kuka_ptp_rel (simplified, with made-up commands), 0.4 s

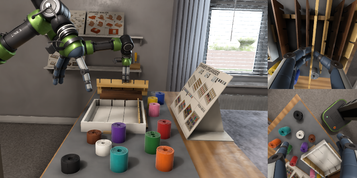R joints -3 -10 134 -24 -91 -149, 416 -245 243, 0 0 -100, -82 58 0, 126, tips 0 -75 146, 12 74 147, -12 74 147. L joints 16 20 78 -36 -85 -109, 574 422 123, 0 -4 -100, 4 100 -4, 0, tips 0 8 145, 12 -8 146, -12 -8 147. Torso joints 738. Base. Camera 607 -985 415, 1 97 -24, 100 0 4

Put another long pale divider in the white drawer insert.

R: PTP_REL {A1 -0.07, A2 0.03, A3 -0.03, A4 -0.05, A5 -0.03, A6 0.04}
L: PTP_REL {A1 -7.00, A2 -3.91, A3 7.58, A4 1.52, A5 1.03, A6 -8.85}
